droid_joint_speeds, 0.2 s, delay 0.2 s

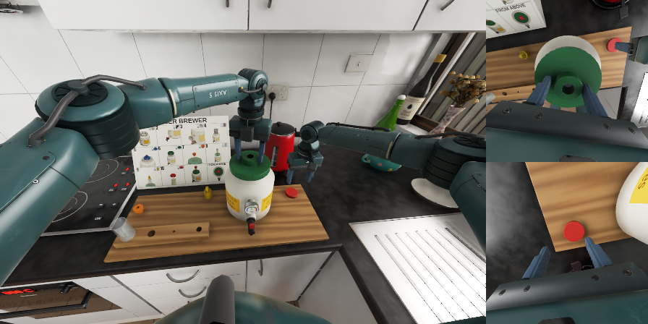R joints 89 42 -101 74 92 -78 32, 555 -281 89, 1 0 -100, 1 100 0, 69. L joints 106 -9 -103 49 -68 89 33, 525 -76 239, -1 0 -100, -39 -92 0, 60. Torso joints 493. Base. Camera 115 -10 534, 79 -9 -61, -11 -99 0

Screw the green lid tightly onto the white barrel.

[0.00, 0.00, 0.00, 0.00, 0.00, 0.00, 0.00, 0.38, 0.04, 0.03, -0.10, 0.09, 0.08, -0.11, 1.47, 0.46, 0.000, 0.000, 0.000, 0.00]
